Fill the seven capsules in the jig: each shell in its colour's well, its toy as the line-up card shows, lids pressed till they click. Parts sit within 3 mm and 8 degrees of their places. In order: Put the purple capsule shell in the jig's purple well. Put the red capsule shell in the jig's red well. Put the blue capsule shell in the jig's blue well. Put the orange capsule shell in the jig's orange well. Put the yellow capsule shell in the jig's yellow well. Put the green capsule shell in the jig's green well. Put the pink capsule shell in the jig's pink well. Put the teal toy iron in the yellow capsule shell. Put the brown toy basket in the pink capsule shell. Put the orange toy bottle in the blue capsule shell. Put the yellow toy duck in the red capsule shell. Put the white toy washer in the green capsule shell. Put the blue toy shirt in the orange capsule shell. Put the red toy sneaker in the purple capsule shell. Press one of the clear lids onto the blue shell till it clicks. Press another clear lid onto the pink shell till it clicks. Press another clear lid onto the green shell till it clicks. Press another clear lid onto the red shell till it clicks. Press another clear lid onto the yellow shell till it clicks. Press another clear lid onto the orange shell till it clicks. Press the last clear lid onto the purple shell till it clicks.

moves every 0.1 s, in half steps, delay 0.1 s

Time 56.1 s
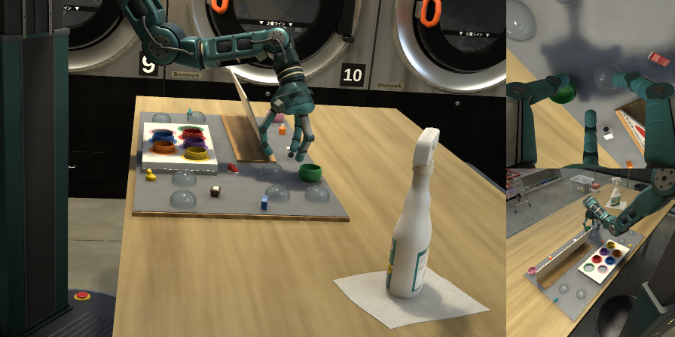C518 R533621657499600500439499579066t500459652i536521653m464521652e455570681

R564502501499490497500
R535500500
hold
hold
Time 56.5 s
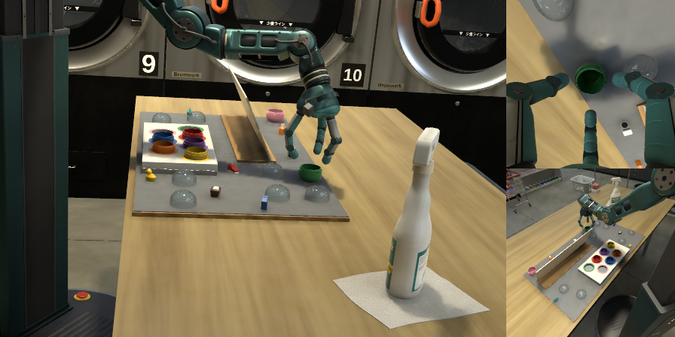C518 R544621657499600500435499576066t500459652i536521653m464521652e468559680

hold
R498518499
R497536498
R497542498
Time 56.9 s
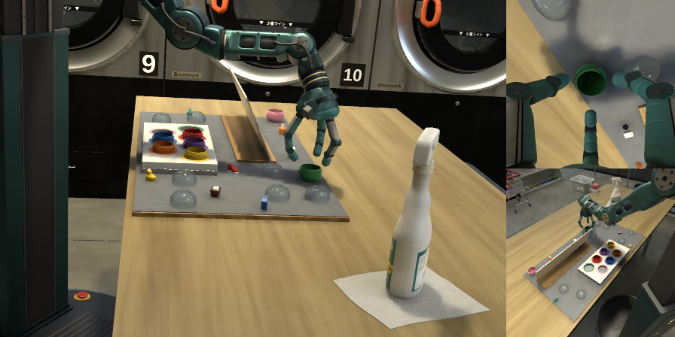C518 R544624657500600500435500576066t500459652i536521653m464521652e467559680

R498536499
R498520499
hold
hold
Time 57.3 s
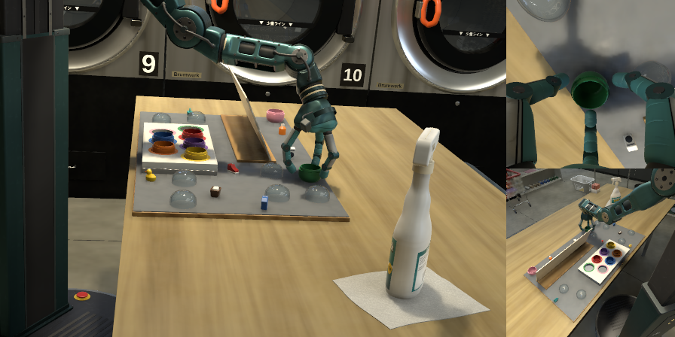C518 R544630657500600500435500576066t500459652i536521653m464521652e468558679

R499500502t500502500i497498500m502499500
Rt500505500i495497500m504498500
hold
Rt500504500i495497500m504498500
Rt500504500i495497500m504498500
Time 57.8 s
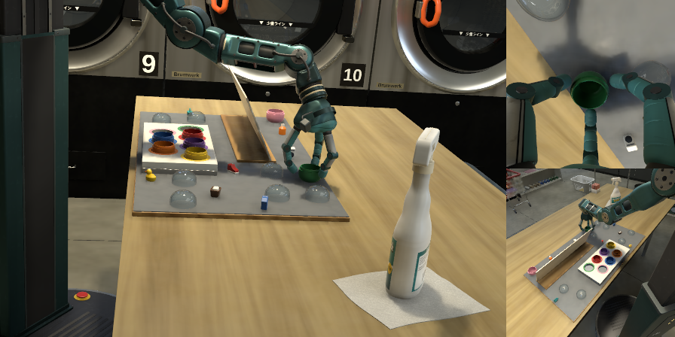C518 R544630657500600500435500576058t500463652i532519653m467519652e468559679

Rt500504500i495497500m504498500
Rt500504500i495497500m504498500
Rt500499500i499500499m504498500
Rt500502499i496498498m503498499
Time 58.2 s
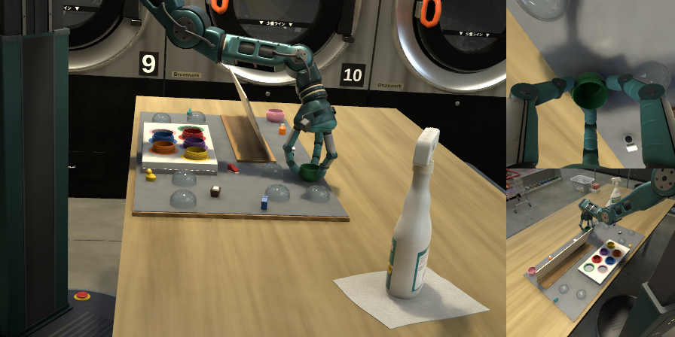C518 R544630657500600500435500576050t500467652i528516653m470517652e468559679

Rt500506498i492495497m507496498
Rt500510497i488493496m510494496
hold
hold
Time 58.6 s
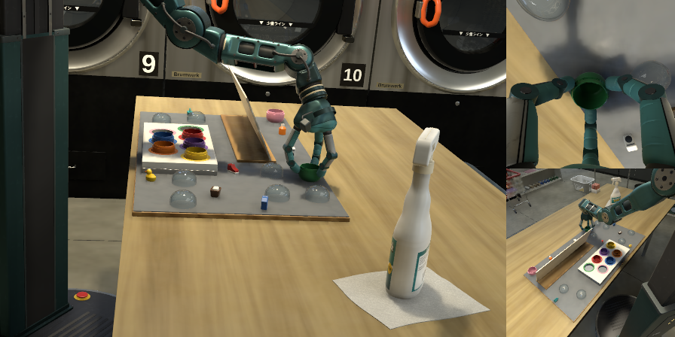C518 R544630657500600500435500576048t500467652i527515652m472516652e468559679

hold
R498496499
R493480496500498500500
R482462492500496500500
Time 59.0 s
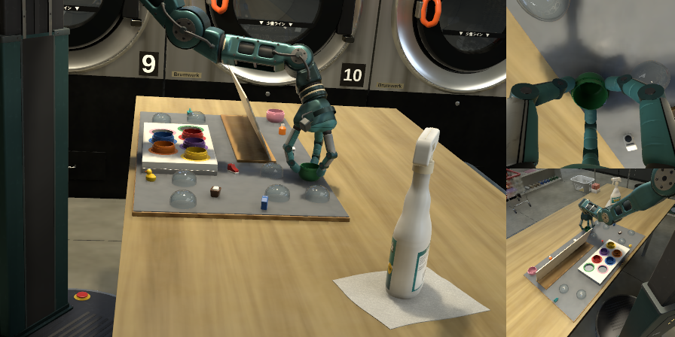C518 R543629657500600500435500576047t500468652i526515652m472516652e468559679

R451456485500490500500
R421462481500484500500
R404468482500482500500
R399470489499482502500
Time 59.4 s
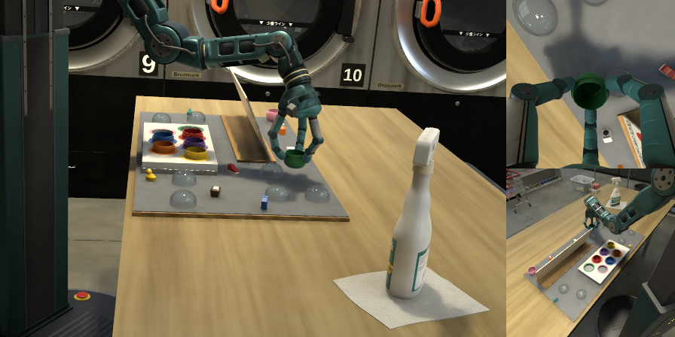C518 R531620654501600500428501570047t500468652i526515652m472516652e456568679

R398472500501480503500
R399476510501480503500
R402478524502480501500
R403480538502480501500
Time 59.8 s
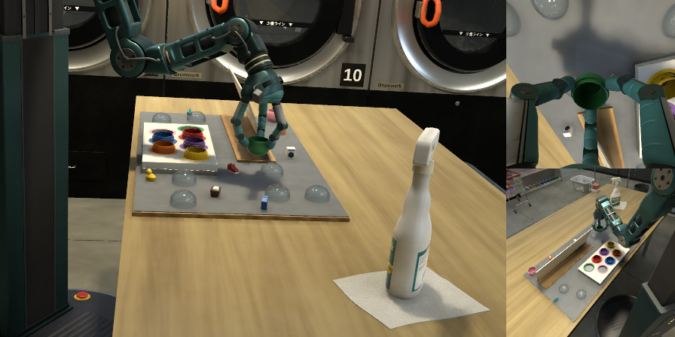C518 R512615654501600500420501560047t500468652i526515652m472516652e437578680

R410482554501482503500
R419486566499482502500
R431490578499480502500
R442494586501480503500
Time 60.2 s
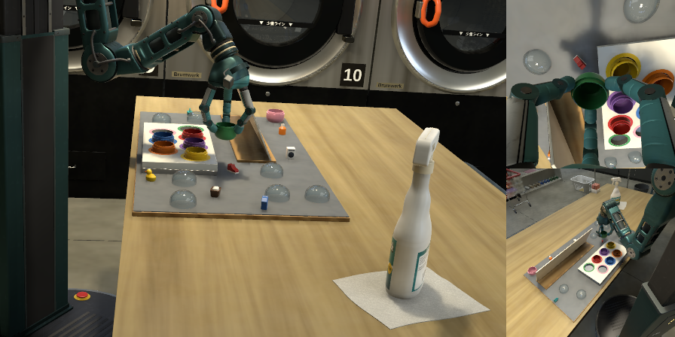C518 R491611667501600499412501547047t500468652i526515652m472516652e420583685

R452498593502480501500
R459502597502482501500
R464504600502482501500
R470506601502480501500
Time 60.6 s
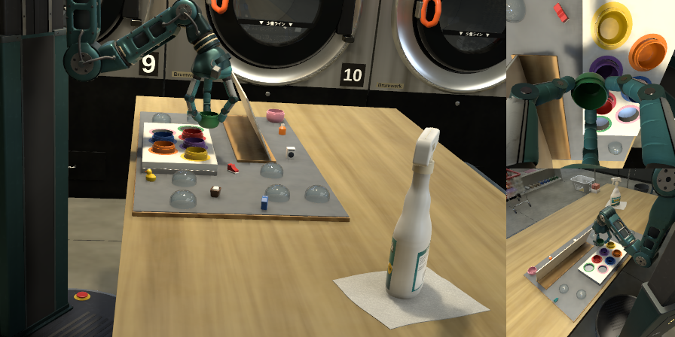C518 R481610687501600499406501534047t500468652i526515652m472516652e407584688

R475510601502480501500
R476514600502482501500
R474520599502482501500
R473524596502480501500
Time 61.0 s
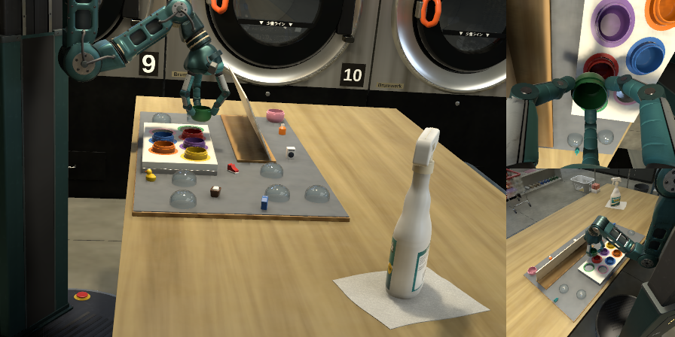C518 R476613709500600499402501520047t500468652i526515652m472516652e405584686

R472526574502484501500
R474524547502488501500
R482516522i490493497m509493497
Ri490493497m509493497
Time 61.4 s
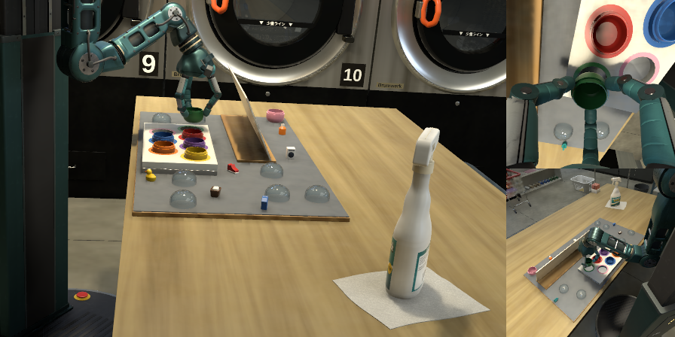C518 R470618723500600499400500509047t500468652i526515652m472516652e405584686

Ri490493497m509493497
Ri490493496m509493497
R500502500i490493496m509493497
R498518499i490493496m509493497
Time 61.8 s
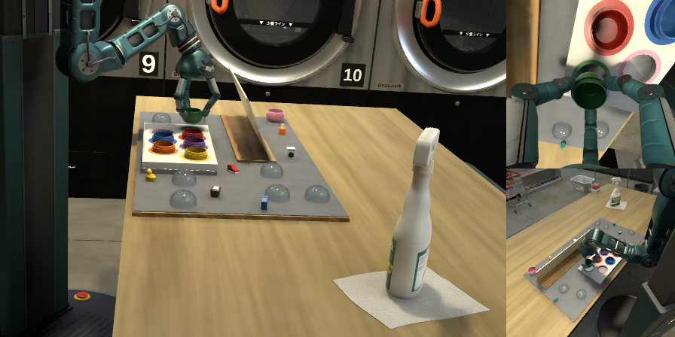C518 R470618723500600500400500509047t500468652i526515652m472516652e405584685

R497534498i491493496m509493497
R497540498i491493496m509493497
R498538499i491493497m509493497
R500524500i491493497m509493497
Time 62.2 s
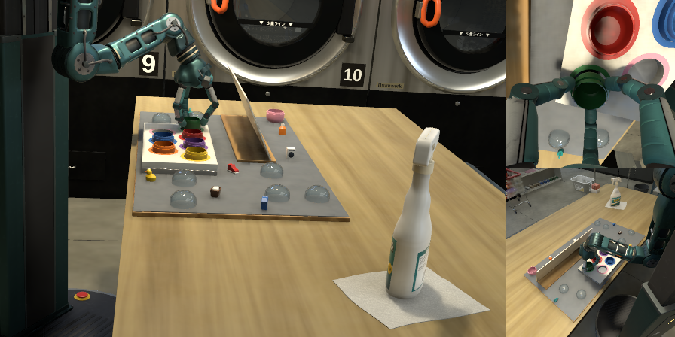C518 R469624723500600500400500509047t500468652i526515652m472516652e403584684

Ri491493497m509493497
Ri490493496m509493497
Ri490493496m509493497
Rt500506498i492494497m507494497
Rt500502499i497498499m503498499
Rt500499500i501500500m499500500
Rt500499500i501501500
Rt500498500i502501500m498501500
Rt500498500i502501500m498501500
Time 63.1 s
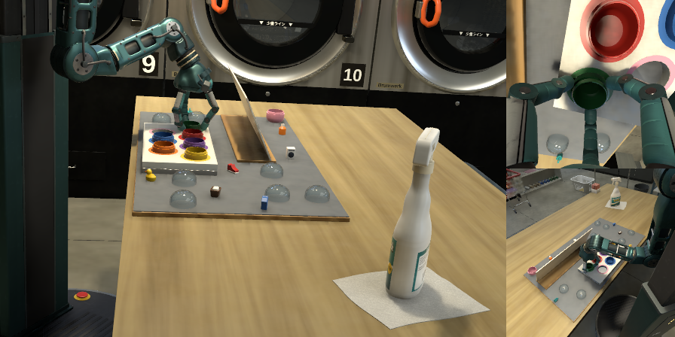C518 R469627723500600500400500509051t500466652i528516652m470517652e402584683

Rt500495500i505503500m495503500
Rt500494500i509505500m495503500
Ri509505500
Ri508504500
R500498500i504502500
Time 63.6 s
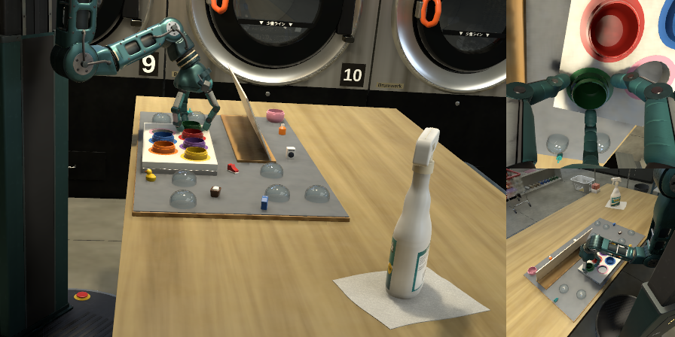C518 R469627723500600500400500509062t500460652i534520652m466520652e402584683

R500476500i499500500
R502450501
R506428513i497498500
R510412527500502500500i498499500
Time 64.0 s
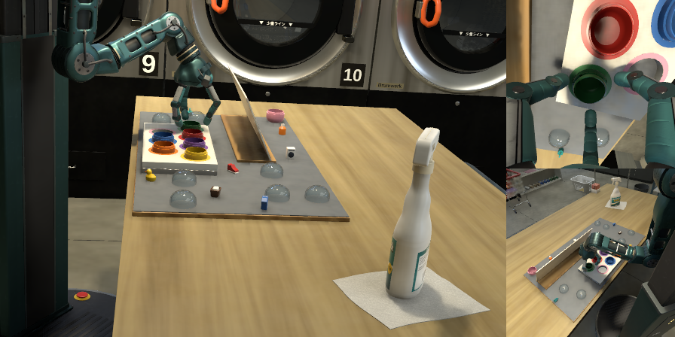C518 R469622723500600500400500509067t500459652i538522652m465520652e403584684

R516410544500504500500
R521418559499504502500t500500501
R525428571
R530434576
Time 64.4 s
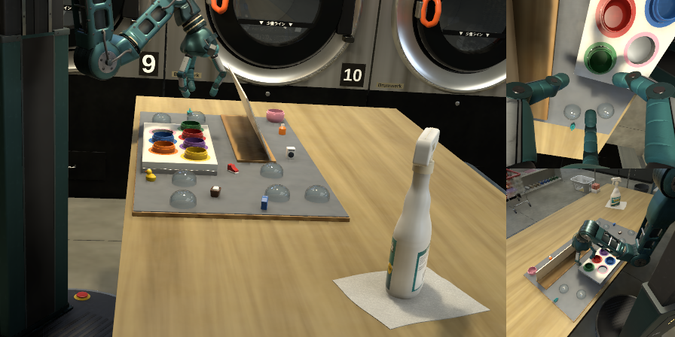C518 R473603731500600500401500511066t500459652i536521652m465520652e416583696

R534442580500498500500
R539450583500496500500
R549462582500494500500
R559474581500490500500
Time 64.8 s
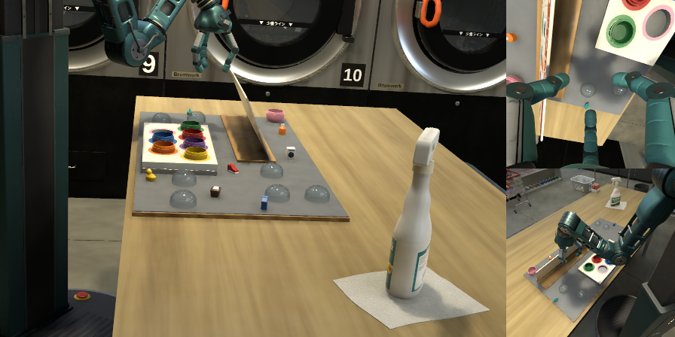C518 R480591749500600500401500510066t500459653i536521652m465520652e430577713

R570490574503488499500
R580502566503486499500
R586510558503484499500
R591514551501482498500
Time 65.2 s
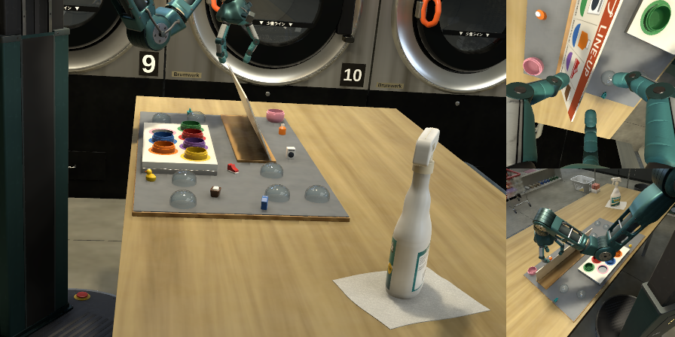C518 R494588765499600499400499502065t500459653i536521652m465520652e441568725

R593516548501478498500
R592516550503476499500
R589512553504474498500
R585508557502472497500
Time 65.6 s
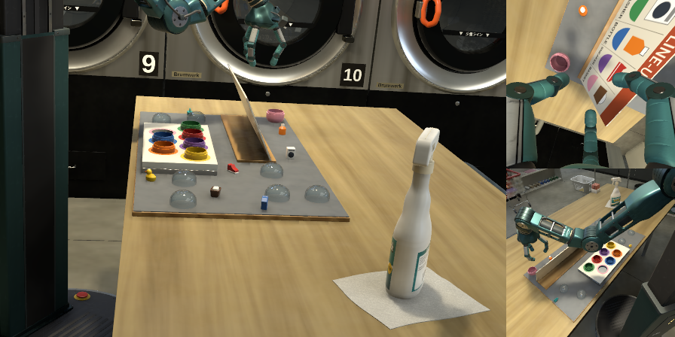C518 R511590774499600499401499488065t500459653i536521652m465520652e453557731

R562504553501476498500
R538500546503482499500
R518500529504490498500
hold
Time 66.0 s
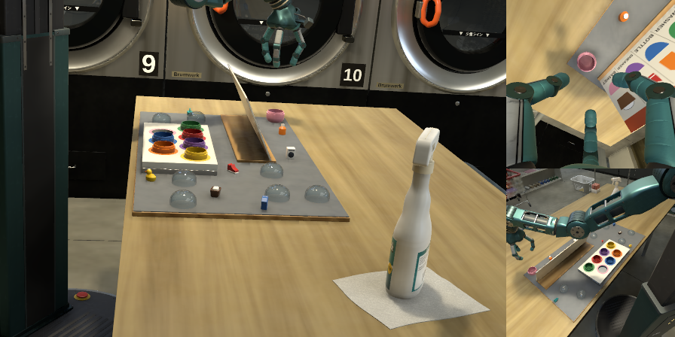C518 R527591787499600499405498469065t500459653i536521652m465520652e463541738

hold
hold
hold
hold
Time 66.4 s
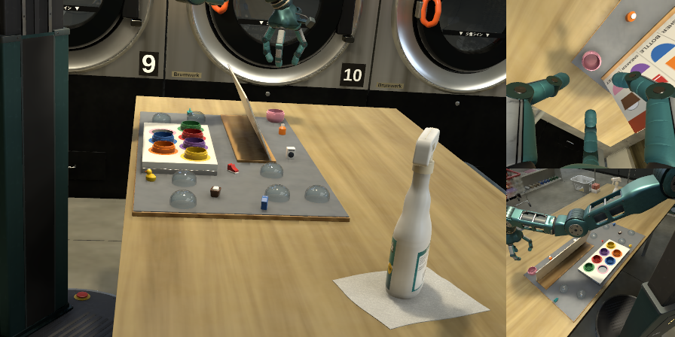C518 R528591788500600500405500468065t500459653i536521652m465520652e463540738

R500506500e500506500
R500520500e500518500
R500534500e500532500
R501546498e500542500
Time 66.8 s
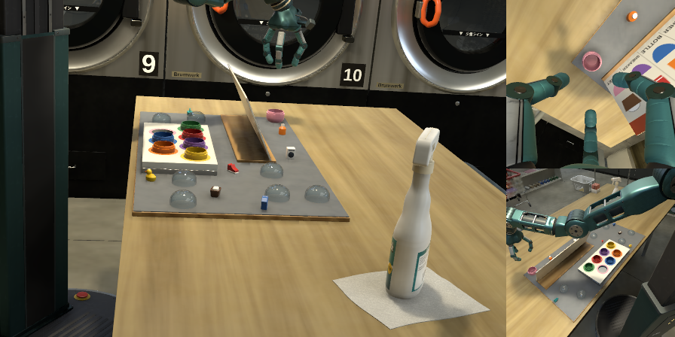C518 R528593788500600500405500468065t500459653i536521652m465520652e463542738

R500552500e500544500
R498548499e500542500
R500540500e500540500
R500536500e500540500
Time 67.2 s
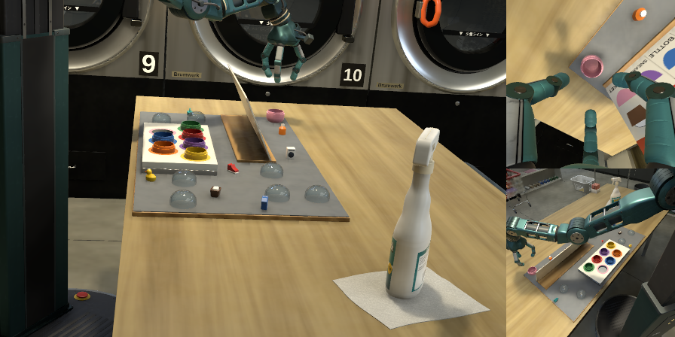C518 R528603788500600500405500468065t500459653i536521652m465520652e463551738

R500538500e500540500
R500540500e500540500
R500538500e500540500
R500538500e500540500
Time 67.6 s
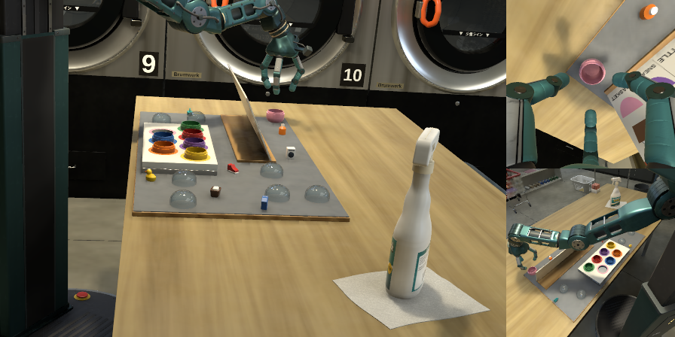C518 R528612788500600500405500468065t500459653i536521652m465520652e463560738

R500538500e500540500
R498534499e500540500
R500522500e502532501
R500508500
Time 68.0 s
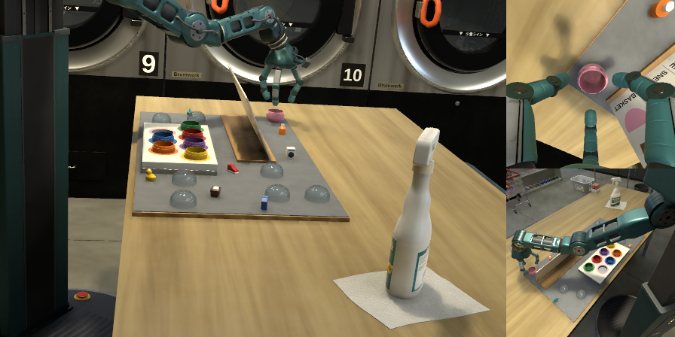C518 R528620788500600500405500468065t500459653i536521652m465520652e463568738

hold
hold
hold
hold
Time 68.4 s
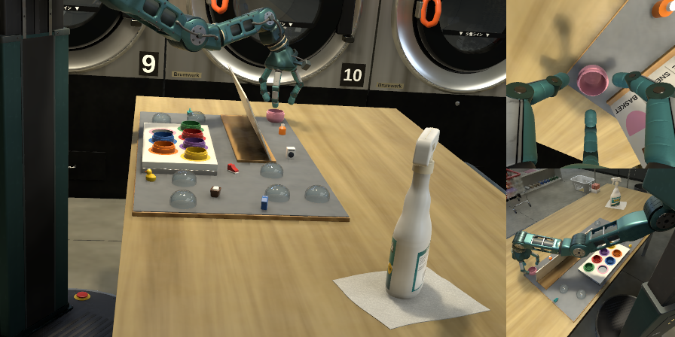C518 R528621788500600500405500468065t500459653i536521652m465520652e463570738

R497518498
R493536496
R493542496
R497536498
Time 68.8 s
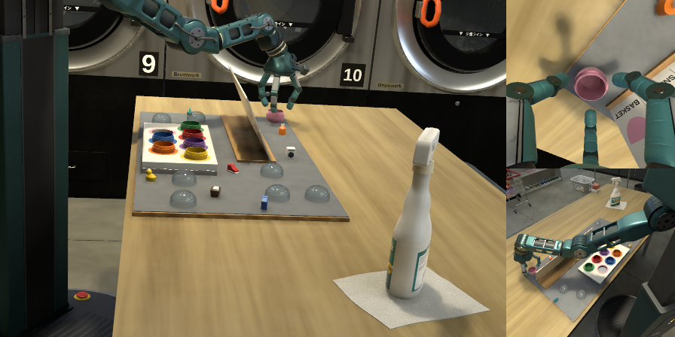C518 R527626788500600500405500468065t500459653i536521652m465520652e462572738

R498522499
hold
hold
hold
Rt500506500i496498500m504498501
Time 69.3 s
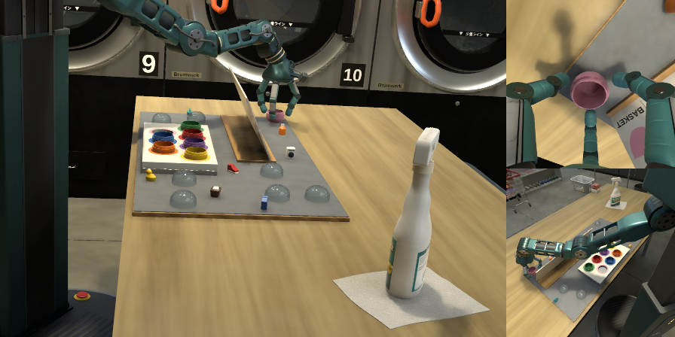C518 R527630788500600500405500468065t500459653i536521652m465520652e462573737

hold
Rt500506499i496498500m504498500
Rt500506500i496498500m505497500
Rt500505500i496498500m505497500
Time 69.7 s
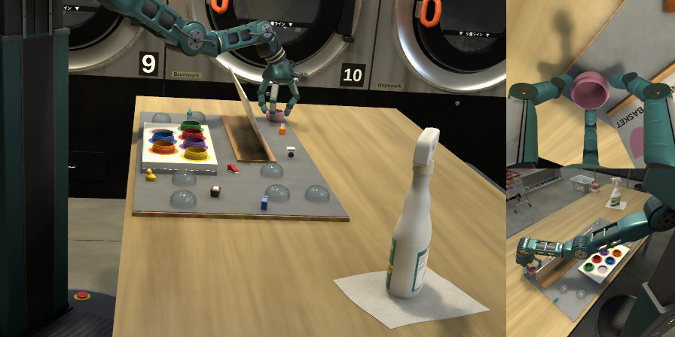C518 R527630788500600500405500468056t500465652i532519652m468518653e462573737

Rt500505500i496498500
Rt500501500i499499500m501500500
Rt500504499i496498499m505497499
Rt500507497i491495497m509495496
Rt500510497i488493496m513493495
Rt500509497
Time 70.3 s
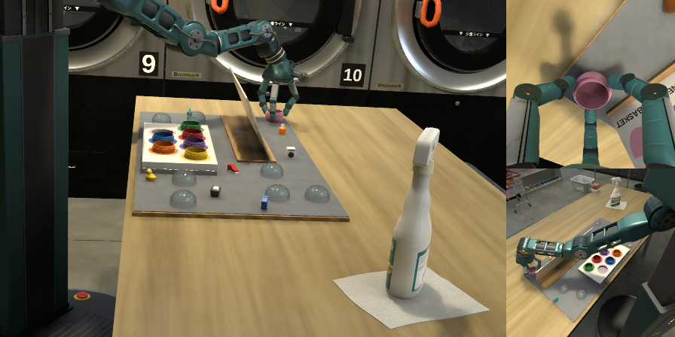C518 R527630788500600500405500468048t500470653i530517652m472516653e462573737

Rm511494496
R500492500
R500478500
R500476500
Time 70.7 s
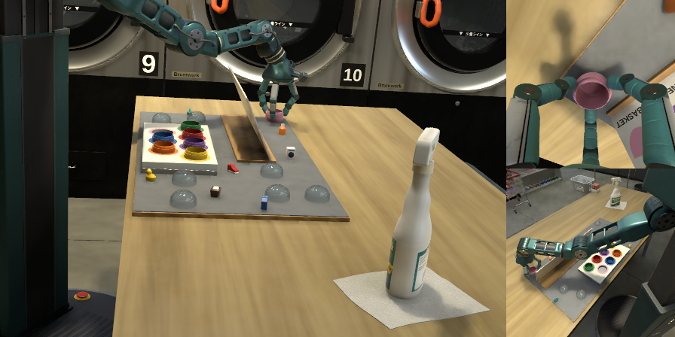C518 R527630788500600500405500468047t500470652i529517652m472516652e462573737

R500486500
hold
hold
hold
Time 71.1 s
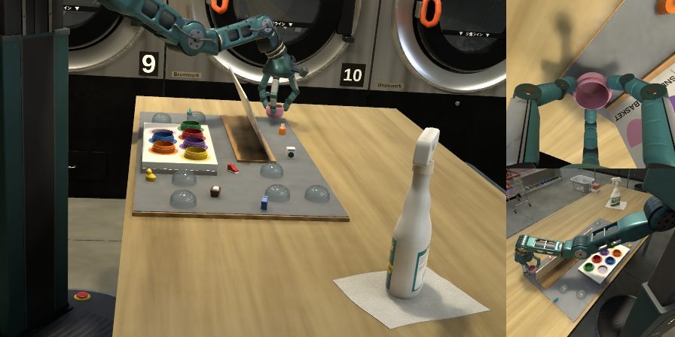C518 R527626788500600500405500468047t500470652i529517652m473516652e462573737

R500496500
R500484500e500484500
R500468500e500466500
R500454500e500454500
R498448499e500454500
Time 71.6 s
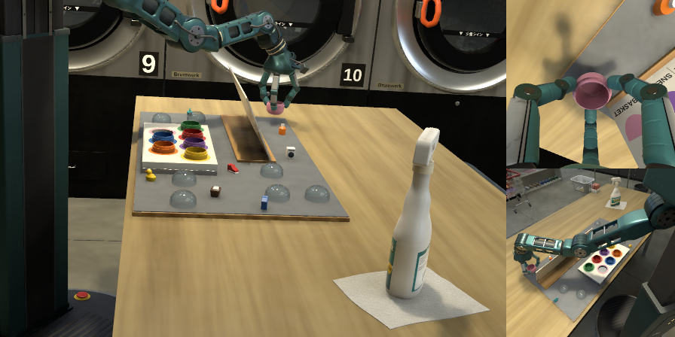C518 R527622788500600500405500468047t500470652i529517652m473516652e462569737

R500446500e500454500
R500452500e502456501
R500456500e500458500
R500460500e500458500
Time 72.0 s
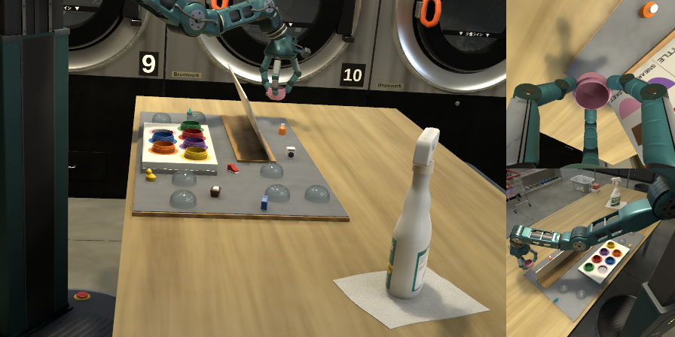C518 R527611788500600500405500468047t500470652i529517652m473516652e462559737

R498460499e500458500
R498462499e500458500
R500472500e500462500
Re500478500
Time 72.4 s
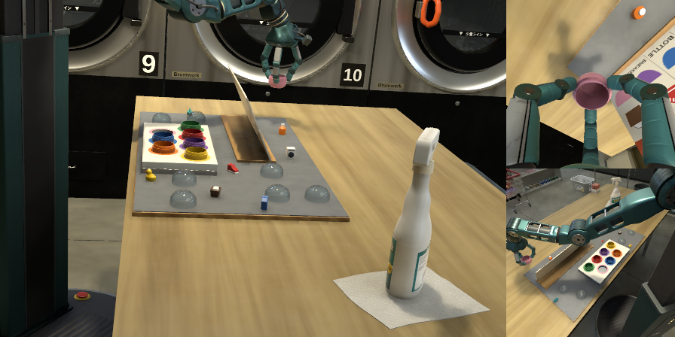C518 R527603788500600500405500468047t500470652i529517652m473516652e462550737

hold
hold
hold
hold
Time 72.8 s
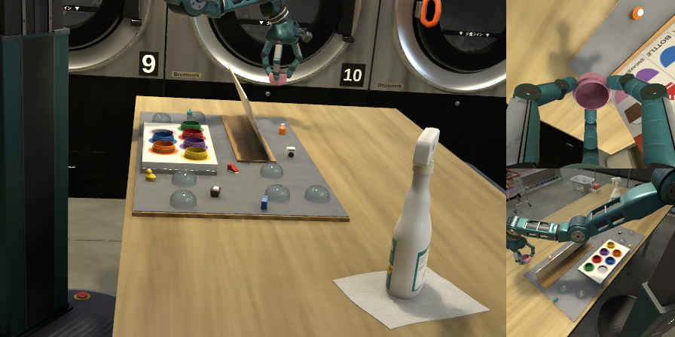C518 R527601788500600500405500468047t500470652i529517652m473516652e462548737

R487480487500498500500
R471462474500496500500
R456450457500496500500
R443442448500494500500
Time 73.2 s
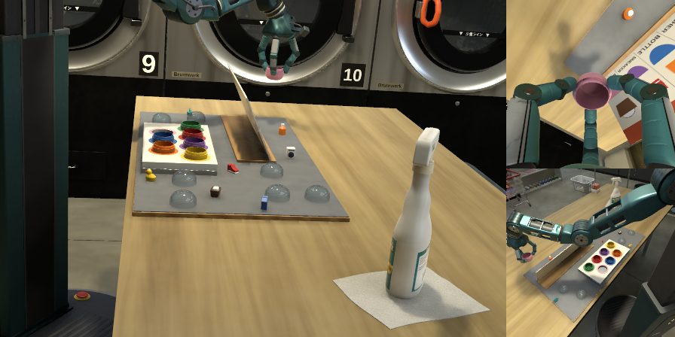C518 R523596784500600500406500466047t500470652i529517652m473516652e460552735

R433444440
R431450436499496502500
R431460431
R431470429
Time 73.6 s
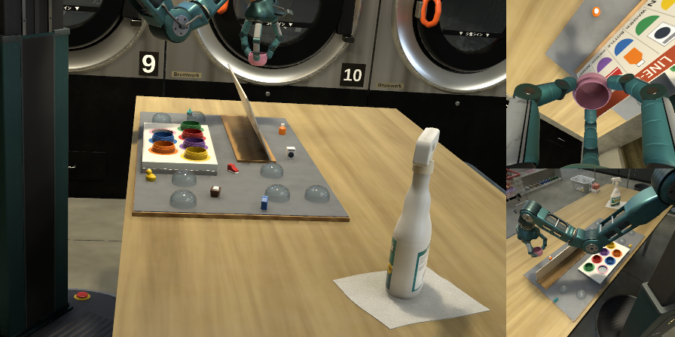C518 R509584772501600501407501463047t500470652i529517652m473516652e453564729

R427482427496502502500
R426492424
R426506424498504503500
R431520424499506502500
